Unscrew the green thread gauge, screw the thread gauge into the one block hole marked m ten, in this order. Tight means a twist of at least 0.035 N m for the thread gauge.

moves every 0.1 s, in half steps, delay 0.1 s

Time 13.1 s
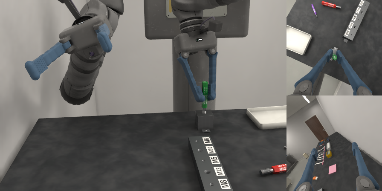C521 R465539403491507401407534511124e443593521 L535587471521591465413501451011e590506453

L501500504499450501500
hold
hold
L500500500499514501500
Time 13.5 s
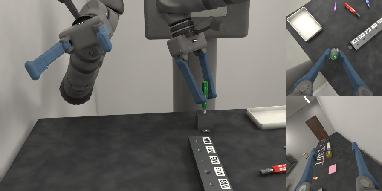C521 R465539403492507401407534510124e443593521 L535587472529591472430500428025e588509453

L499500499499544501500
L497500497500580500500
L494500497500614500500
L492500497500636500500
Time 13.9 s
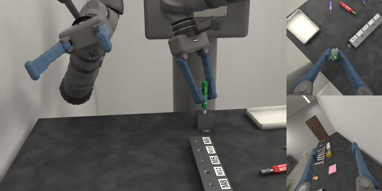C521 R465539403492507401407534510124e443593521 L535587472522591465415500447025e591505453

L492500500500650500500
L491498502500654500500
L493498504500656500500
L493498507501656501500e664482532
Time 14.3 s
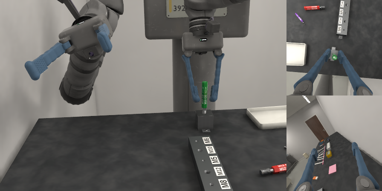C521 R465539403492507401407534510124e443593521 L533587471492591460402500522025e608500454

L494500508501656501500e661482540
L495498510501652501500
L497498508501642501500e601462543
L497498506503632503500e562454535
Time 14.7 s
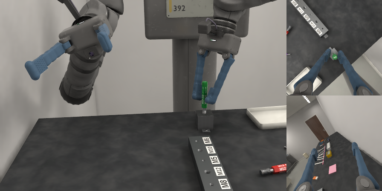C521 R465539403492507401407534510124e443593521 L533587472467592479449501586025e629496460

L496496504501622504500e531456526
L496496501501614504500
L497496503501610504500
L499498501501610504500
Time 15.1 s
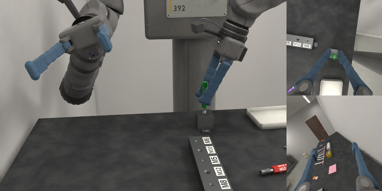C521 R465539403492507401407534510124e443593521 L533587473461592504512500599025e633490463

L500498506501612501500e475528482
L501498507501618501500
L502498509501626501500
L505498506501636501500
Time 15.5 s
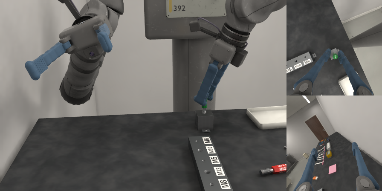C521 R465539403492507401407534510124e443593521 L533587474470592526565500576025e628494460

L505500506503646500500
L506498503503646500500
L506498503503628500500
L504498502501600501475
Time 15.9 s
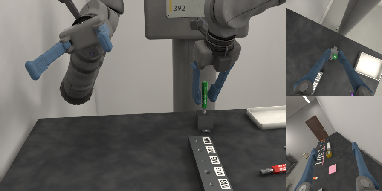C521 R465539403491507401407534511124e443593521 L534587474495591540599500512025e611494456

L504498502500564500500
hold
hold
hold
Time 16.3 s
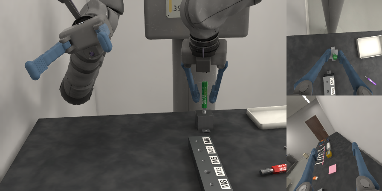C521 R465539403492507401407534510124e443593521 L534587475510591540597500477012e604493456

hold
hold
hold
L497500500500472500500
L497500500500442500500e552508504
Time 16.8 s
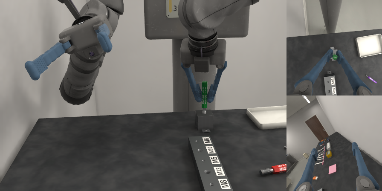C521 R465539403492507401407534510124e443593521 L534587475509591540598500478011e604493456

L494500500500402500500e590514510
L493500498500374500500e612514517
L492500497500360500500e619512524
L493500495500356500500e610504529
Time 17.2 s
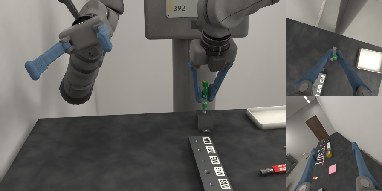C521 R465539403492507401407534510124e443593521 L533587475486592537594500534011e619495457

L495500494503362500500e592494530
L495500494503370500500
L497500494503378500500e553488525
L497500494503384500500e535490517
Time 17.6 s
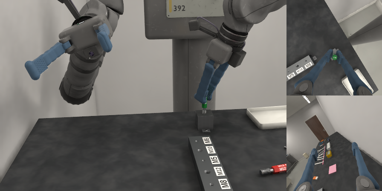C521 R465539403492507401407534510124e443593521 L532587474465592519549501587011e632493462

L500500494503388500500e522498510
L500500494503386500500
L503500494501380501500
L503500494501374501500
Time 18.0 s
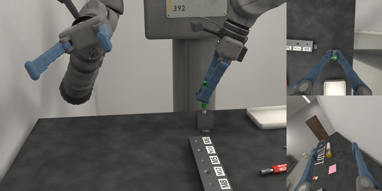C521 R465539403492507401407534510124e443593521 L532586473460592495491501600011e633493463

L505500493501364501500
L506500495503356503500e396526460
L507500496501348501500e363518460
L507500496500344503500e346516464
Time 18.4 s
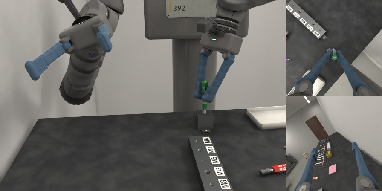C521 R465539403492507401407534510124e443593521 L533586472473592470427501568011e621497457

L509500498500342503500e343522473
L508500500499342501500e355530483
L510500502499342501500e374538490
L508500503499344501500e398544495
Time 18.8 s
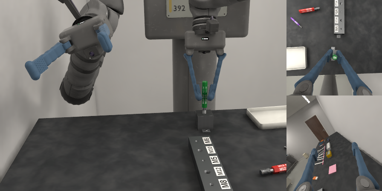C521 R465539403491507401407534510124e443593521 L534586471504591460400500492011e598500454

L505500506499362501500
L504500507499388501514
L503500506500426500500
hold
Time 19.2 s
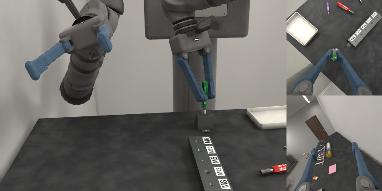C521 R465539403492507401407534510124e443593521 L535586472527591470426500433011e589506453

hold
hold
hold
L500500500500502500500
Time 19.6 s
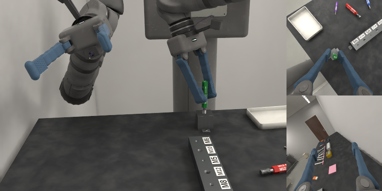C521 R465539403492507401407534510124e443593521 L535586472529591472431500428025e588507453

L499500499500524500500
L497502497500554500500
L496500496499592501500
L494500497499622501500
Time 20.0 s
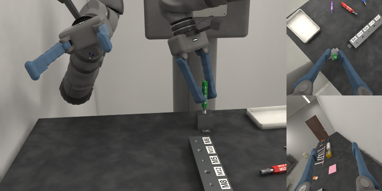C521 R465539403492507401407534510124e443593521 L535587472523591467417500444025e590505454

L493498498500642500500
L493500501500652500500
L493500504500656500500
L491498505500656500500
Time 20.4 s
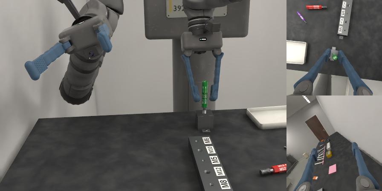C521 R465539403492507401407534510124e443593521 L534587471493591460402500518025e604499454

L491498508501656501500
L494498508501656501500e654484541
L494498508501648501500e630476544
L495498507501640504500e587456542
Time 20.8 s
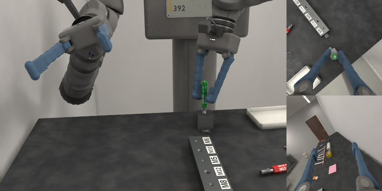C521 R465539403492507401407534510124e443593521 L533587472467592478446501584025e627496459

L495496507501628504500e551450532
L497496503501620504500
L497496503501612504500
L499496501501610504500
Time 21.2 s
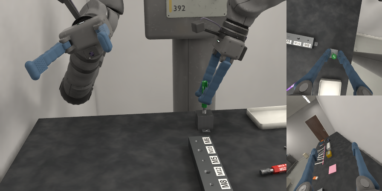C521 R465539403492507401407534510124e443593521 L533587473461592503509500600025e633490463

L498498504501610501500
L500498506501612501500e473534479
L501498507501622501500e460554471
L504498507501632501500e438550467
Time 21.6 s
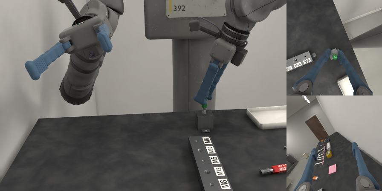C521 R465539403492507401407534510124e443593521 L533586474469592525562500578025e629493461

L505498506501644501500e410528466
L505498506501652501500e381500470
L506498503503642500500
L506498503503620500475
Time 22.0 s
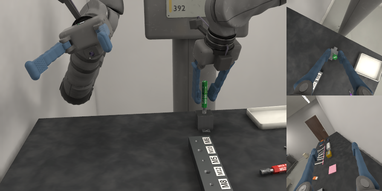C521 R465539403491507401407534511124e443593521 L534586475494592540599500514025e615496456

L504498502501584499500
L503500500500550500500
hold
hold
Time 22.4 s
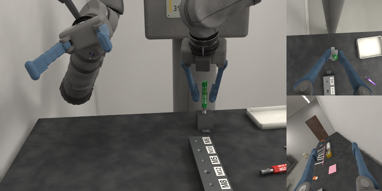C521 R465539403492507401407534510124e443593521 L534586475510591540597500477012e605494455

hold
hold
L497500500500482500500
L497500500500456500500
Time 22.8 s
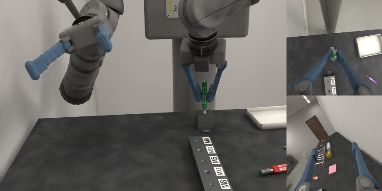C521 R465539403492507401407534510124e443593521 L534586475510591540597500477011e604494455

L494500500500418500500
L493500498500386500500
L492500497500366500500e621518523
L493500495500358500500
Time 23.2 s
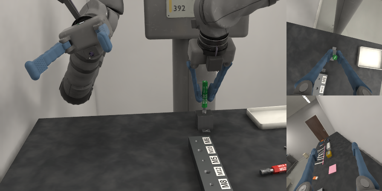C521 R465539403492507401407534510124e443593521 L533586475489592539596500527011e618497457

L493500495500358500500
L495500494503364500500
L497500494503372500500
L497500494504378502500e549500521
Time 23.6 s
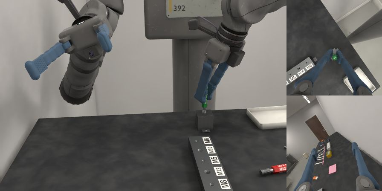C521 R465539403492507401407534510124e443593521 L532586474466592521554501584011e633497461

L499500493503382500500e531504513
L500500494503382500500
L503500494503378500500
L503500494501374501500
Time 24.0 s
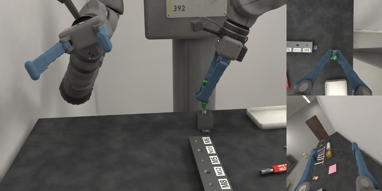C521 R465539403492507401407534510124e443593521 L532586473460592497494501600011e636498462

L506500495501366501500
L506500495501356501500e399520460
L507500496501348501500e366514457
L509500498501344501500e346512462
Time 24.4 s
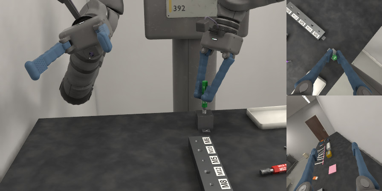C521 R465539403492507401407534510124e443593521 L533586472472591471429501571011e623501457

L510500499500342503500e341516471
L508500500499342501500
L510500502499342501500
L510500505499344501500
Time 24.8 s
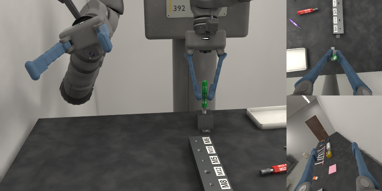C521 R465539403491507401407534510124e443593521 L534586471502591460400500496011e600503453

L507500507499360501500
L504500507499382501514
L503500506500418500500
hold
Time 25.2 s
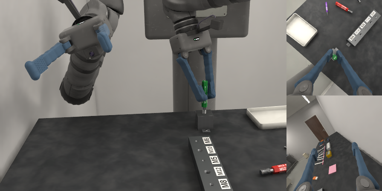C521 R465539403491507401407534510124e443593521 L535586471527591469425500434011e590509453

hold
hold
hold
hold
